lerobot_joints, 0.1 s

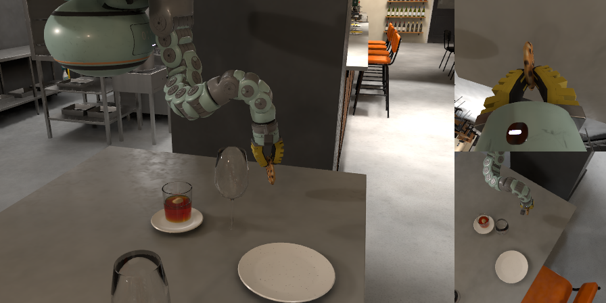R joints 11 8 29 27 73 -38 -109, 574 -109 109, 11 14 -98, -88 -45 -16, 9. Torso joints 904. Camera 796 -1224 565, -28 89 -35, 96 30 0
{"j1.pos": 10.8, "j2.pos": 7.7, "j3.pos": 29.0, "j4.pos": 26.6, "j5.pos": 73.2, "j6.pos": -37.9, "j7.pos": -108.6, "grip.pos": 11, "t1.pos": 903.7}

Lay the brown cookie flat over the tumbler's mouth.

{"j1.pos": 17.8, "j2.pos": 7.3, "j3.pos": 28.4, "j4.pos": 27.8, "j5.pos": 76.9, "j6.pos": -37.4, "j7.pos": -100.4, "grip.pos": 9, "t1.pos": 903.7}
